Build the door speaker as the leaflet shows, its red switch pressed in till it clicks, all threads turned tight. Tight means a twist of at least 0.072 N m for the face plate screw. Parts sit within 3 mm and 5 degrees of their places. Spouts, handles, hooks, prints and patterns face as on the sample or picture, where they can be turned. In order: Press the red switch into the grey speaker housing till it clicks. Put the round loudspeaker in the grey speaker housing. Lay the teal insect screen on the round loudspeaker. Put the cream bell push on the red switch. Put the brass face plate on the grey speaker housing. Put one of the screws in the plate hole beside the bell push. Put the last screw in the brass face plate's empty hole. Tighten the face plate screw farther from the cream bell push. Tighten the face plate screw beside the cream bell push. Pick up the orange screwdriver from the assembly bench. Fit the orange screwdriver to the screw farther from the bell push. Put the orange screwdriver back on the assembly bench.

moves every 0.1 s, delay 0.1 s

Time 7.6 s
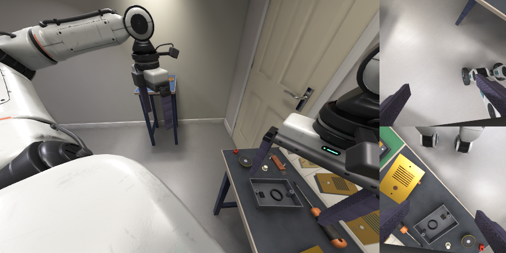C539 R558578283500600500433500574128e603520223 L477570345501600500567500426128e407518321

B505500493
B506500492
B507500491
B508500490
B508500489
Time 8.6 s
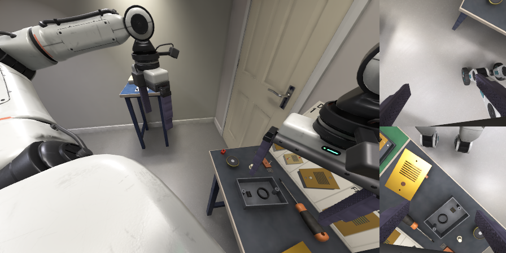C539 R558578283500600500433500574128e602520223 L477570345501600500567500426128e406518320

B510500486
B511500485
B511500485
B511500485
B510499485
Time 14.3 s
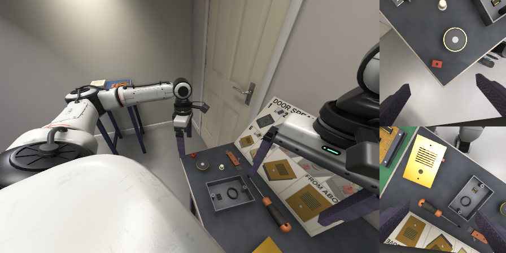C539 R558578283500600500433500574128e603520223 L504614351504600494474495404128e428552340

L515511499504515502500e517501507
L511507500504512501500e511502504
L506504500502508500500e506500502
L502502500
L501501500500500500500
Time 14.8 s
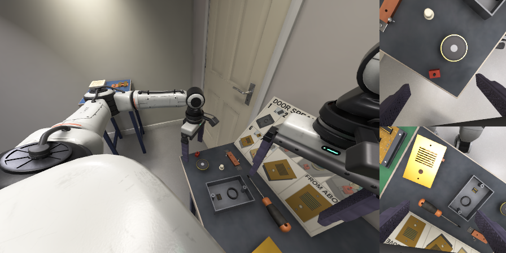C539 R558578283500600500433500574128e603520223 L511620351500600500449500414128e436553343

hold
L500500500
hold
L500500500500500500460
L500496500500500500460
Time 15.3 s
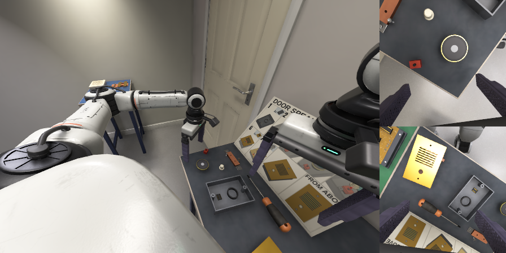C539 R558578283500600500433500574128e603520223 L511620351500600500449500414128e436553343

L500491500500500500460
L509487504500501500460
L523487509500502500460
L531495512500503500460
L530505512501503500465
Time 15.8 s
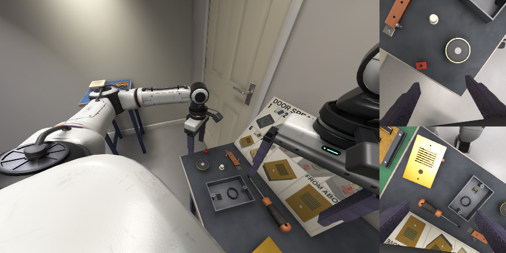C539 R558578283500600500433500574128e603520223 L516615353500600500448500415080e441553345

L521511509501502500500
L510513505
L502510501
L500504500
hold
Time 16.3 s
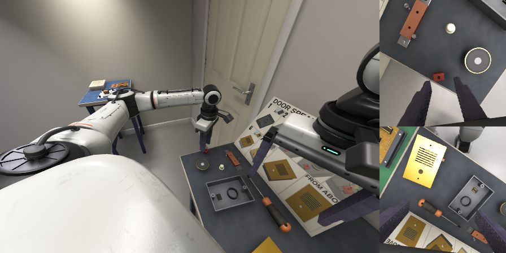C539 R558578283500600500433500574128e603520223 L525620357500600500445500416045e451556346

L500500500500501500500
hold
L500500500500500500500
L501502500
L503505501
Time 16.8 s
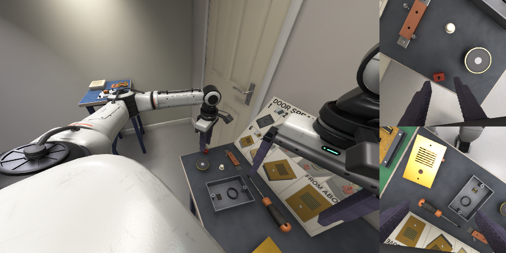C539 R558578283500600500433500574128e603520223 L525620357500600500445500417045e451556346

L505511502
L505518502
L504519501
L502515501
L500511500
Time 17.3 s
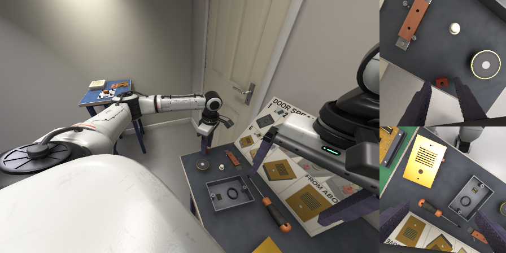C539 R558578283500600500433500574128e603520223 L527626357500600500445500417045e453559346

L500509500
L500506500
hold
L500500500
hold
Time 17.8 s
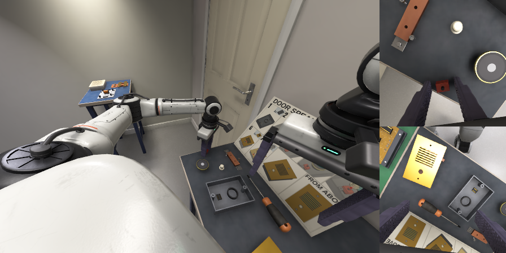C539 R558578283500600500433500574128e603520223 L527631357500600500445500417045e453560346

L500500500500500500469
R503500497500501500500
R507501492500502500500
R514501483500504500500 L500496500
R523502473500506500500 L500491500
R530503465500507500500 L501485497500498500500
R534503460500509500500 L502480491500494500500
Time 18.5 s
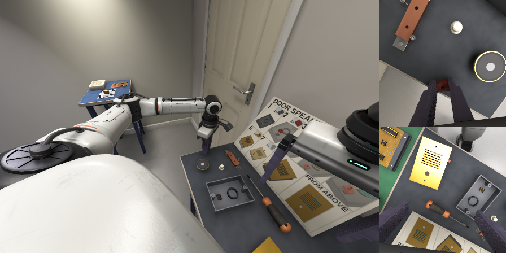C539 R564578276500600500437500578128e608521215 L527629357500600500445500417023e453560346

R536503458499509500500 L503478481500490500500e500491502
R536503458499509500500e514505448 L504480470500486500500
R535503459499509500500 L505483463499483500500
R535503459499509500500 L506485459499483500500
R536504458499509500500 L506488458499483501500
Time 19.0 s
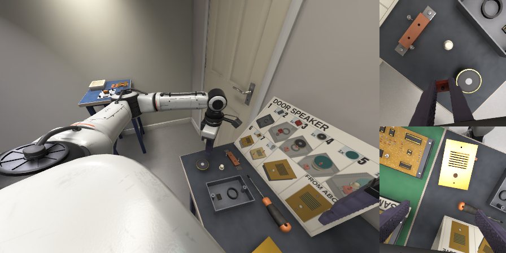C539 R581580255500600501450499586128e617525187 L529619347500600501460501408023e453556346

R536503458500510500500 L507491457500483501500
R535503459500510500500 L506494457500482500500
R535503459499509499500 L506496457499482500500
R534503461499508499500 L505499457499482500500
R532503463499508500500 L505502457499482500500
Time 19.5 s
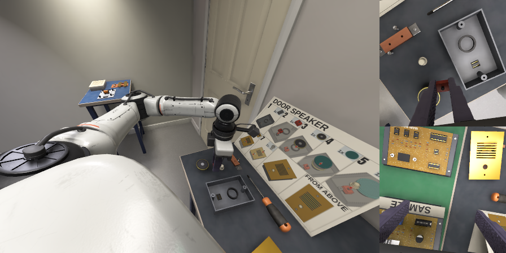C539 R602582230500600501467499595128e615532158 L532614322500600501495501400023e462558346

R525503471499507500500 L504506461499484500500
R516502481499504499500 L503510469499487500500
R508501491499502499500 L502512481500491500500
R503500497 L501512491
L500509498
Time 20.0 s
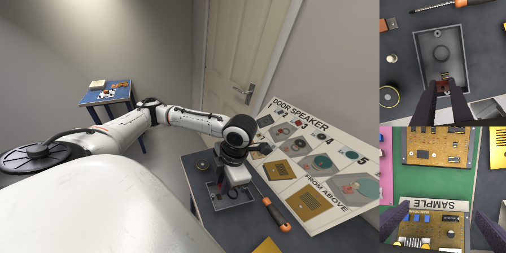C539 R613583217500600500477500597128e610536144 L534617303500600500522500402023e472563344

L500505500
hold
hold
hold
L500501500
L499504500
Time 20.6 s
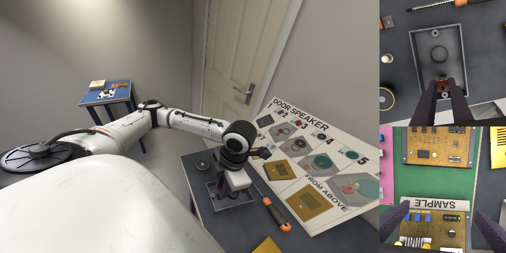C539 R614583217500600500477500597128e610536145 L534620303500600500522500402023e472565344

L499509500
L500513500
L500515500e497502500
L500514500e497502500
L500509500
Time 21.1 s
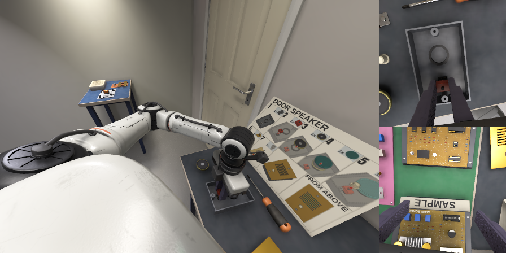C539 R614583217500600500477500597128e610536145 L534625303500600500522500402023e471566344

L500505500
L500503500
L500503500
L500503500
L500503500
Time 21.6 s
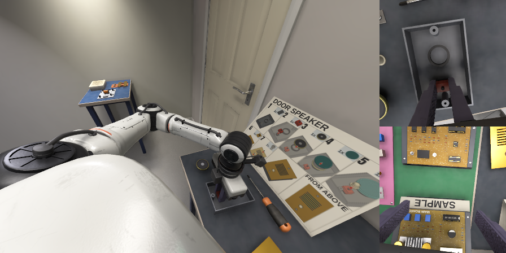C539 R614583217500600500477500597128e610536145 L534629303500600500522500402023e470567343

L500506500
L500507500
L500511500
L500514500
L500514500
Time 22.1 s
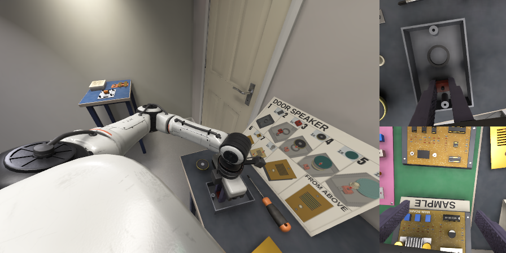C539 R614583217500600500477500597128e610536145 L534630303500600500522500402023e471568343

hold
hold
L500507500
L500501500
L500498500
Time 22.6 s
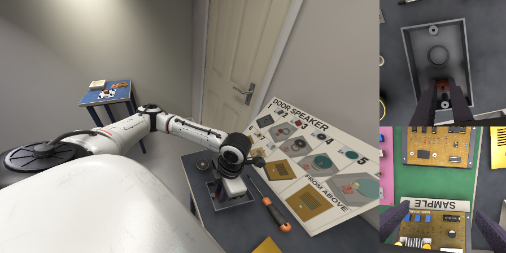C539 R614583217500600500477500597128e610536145 L534629303500600500522500402023e470568343

L500497500
hold
hold
hold
R503502495500500500460 L500499500500500500540
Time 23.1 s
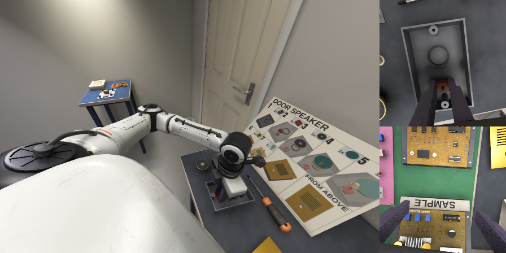C539 R614583217500600500477500597128e610536145 L534629303500600500522500402023e471568343

R508504488500500500460 L500501500500500499540
R514507478500501500460 L500501500500500499540
R520509469501502499500 L500500500500500500540
R525511463501507496460 L500499500500500500537
R528512460501513494480 L500498499
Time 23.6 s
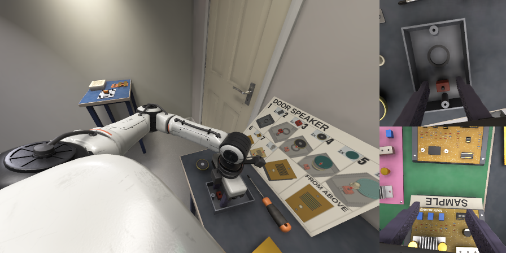C539 R621586206501600501480500598088e605539136 L534629303500600500522500402062e470568343

R529512459500516492500 L500493500
R529512459500517492500 L500486501500501500500
R530512459500517492500 L497478505500504501500
R531512460499516492500e479508482 L495473512500508500500e499492501
R532513462498516492500e484508488 L491476523500512500500e483483506
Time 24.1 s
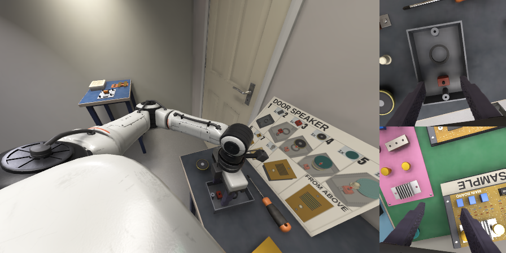C539 R635592185514599500507499600069e591542121 L533623304500600500519500402068e470565344

R535515465498516492500 L487484531500516500500
R537518469498512494500 L485491536500518500500
R538521472499507496500 L485496536500518500500
R540521477 L485499537500518501500
R538521481499501499500 L485501536500517501500
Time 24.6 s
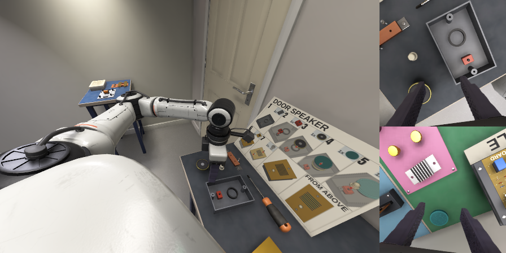C539 R656603165524597492531500595069e587544118 L526615322500600500487500401068e457558346

R533518487 L487504533500516500500
R527515493500500499500 L489508528501514500500
R524514496 L493510517501510500500
R523514497 L497510507501505500500
R523514497 L499507501
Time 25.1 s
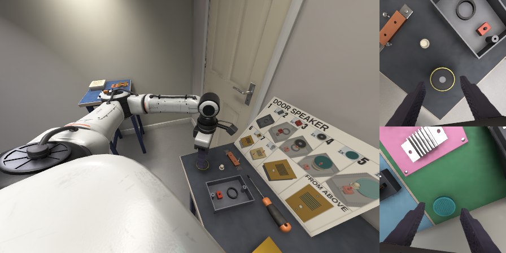C539 R672612159524597492532500595069e593543123 L521618336500600500463500407068e446556345

R522514498 L500503500500500500500
R521516498 L500500500
R518518498
R512517499
R505514499
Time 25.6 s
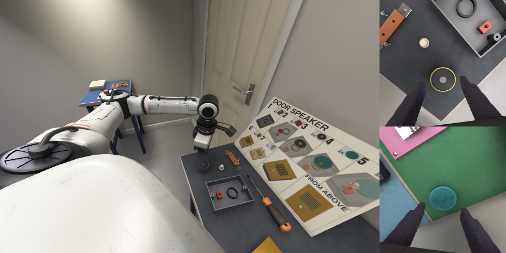C539 R683620158524597492532500595069e600543130 L520620336500600500463500407068e446557345

R501507500
R500502500
hold
hold
L501506499
L501511499
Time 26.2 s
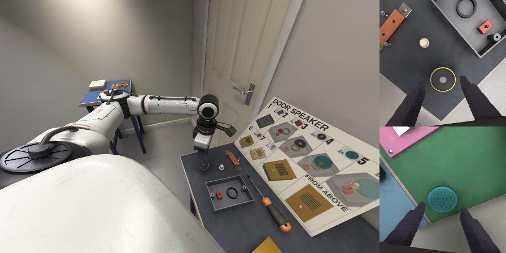C539 R684624158525597492532500595069e601544131 L521620336500600500463500407068e446557345

L500515500
L500516500
L500514500
L500510500
L500506500
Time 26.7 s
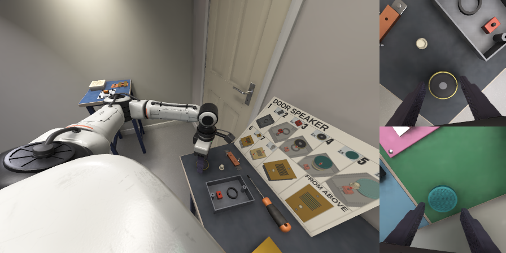C539 R684623158525597492532500595069e601544131 L521627336500600500463500407068e446559345

L500502500
hold
hold
L500500500500500500484
hold
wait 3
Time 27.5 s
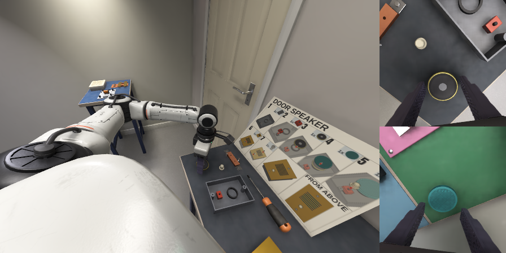C539 R684623158525597492532500595069e601544131 L521628336500600500463500407068e446560345

hold
L500497500
L500492500500500500496
L502485498
L506479494500501500500
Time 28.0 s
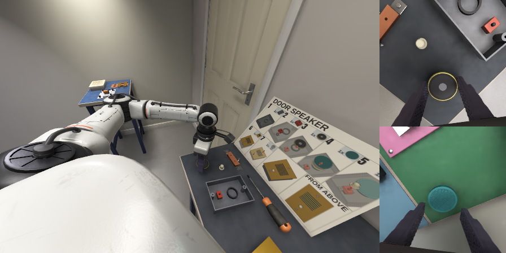C539 R684623158525597492532500595069e601544131 L521626336500600500463500407056e446559345

L514476485500502500500e518494504
L523476476500503500500e530495505
L529479469500503500500e539498504
L532482466500503500500e543499502
L533487465500503500500
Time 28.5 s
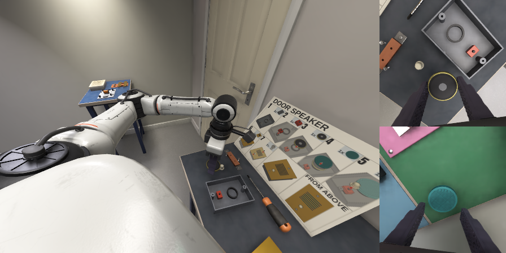C539 R684623158525597492532500595069e601544131 L532614324500600500459500409056e458557347

L534493464500504500500
L530501467
L523508473499502499500
L514513482
L506513492
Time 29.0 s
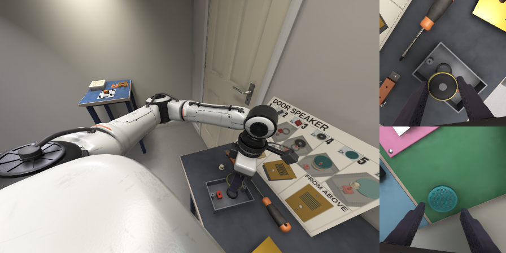C539 R684623158525597492532500595069e601544131 L546614307500600500454500411056e481559343

L501510498500500500500
hold
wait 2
L500500501
L500502501
L500504501
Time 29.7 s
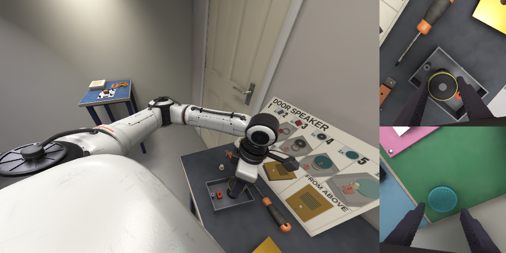C539 R684623158525597492532500595069e601544131 L547617306500600500454500411056e482561342

L500505501
L500506500
L500506500
L500505500
L500505500
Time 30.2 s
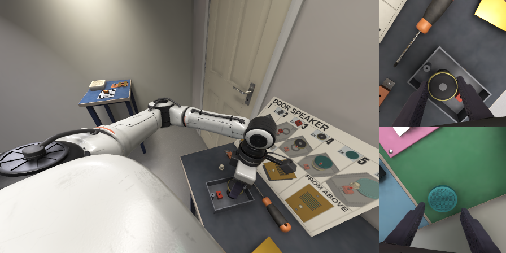C539 R684623158525597492532500595069e601544131 L547620306500600500454500411056e482562342

L500505500
L500505500
L500505500
L500505500
L500505500
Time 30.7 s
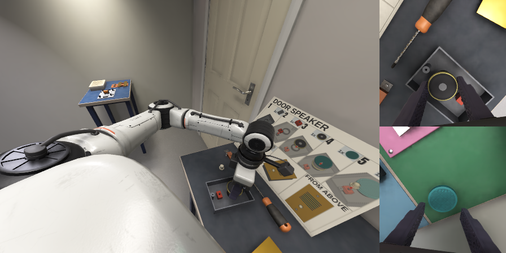C539 R684623158525597492532500595069e601544131 L547623306500600500454500411056e482564342

L500504500
L500504500
L500504500
L500504500
L500503500
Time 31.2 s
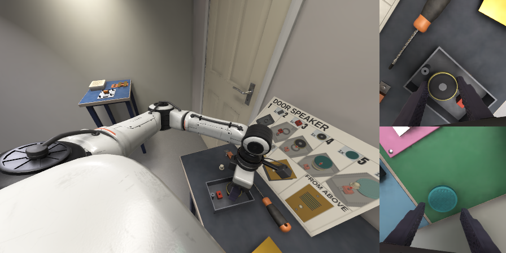C539 R684623158525597492532500595069e601544131 L547626306500600500454500411056e481565342

L500503500
L500503500
hold
hold
R500501500500498500517
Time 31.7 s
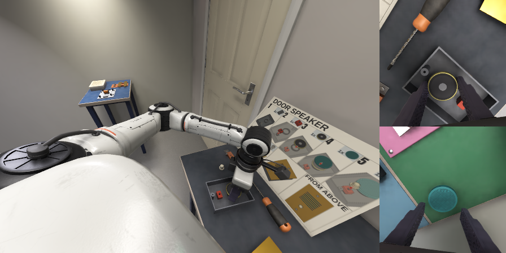C539 R684623158525597492532500595069e601544131 L547627306500600500454500411056e481566342

R500503500500495500500
R500505500500492500500
R499506500500489500500
R499507500500487500500
R499507500500486500500
